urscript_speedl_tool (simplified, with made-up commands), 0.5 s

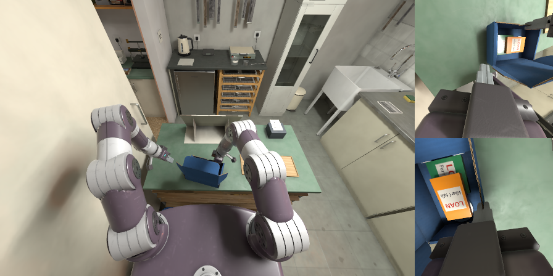R 54 865 475, -22 97 7, 27 0 96, 3. L -216 755 425, 41 90 11, 83 -33 -44, 0. Base. Head 0 52. Camera 1794, 0 79 62, 100 0 0

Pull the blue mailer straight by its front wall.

right: speedl(in_tool([0.016, 0.065, 0.002, 0.05, 0.00, -0.27]), a=5)
right: rq_move(255)
left: speedl(in_tool([0.000, -0.001, 0.000, 0.00, 0.00, 0.00]), a=5)
left: rq_move(255)
set_base([0.000, 0.000, 0.000])
set_head([0.00, 0.00])
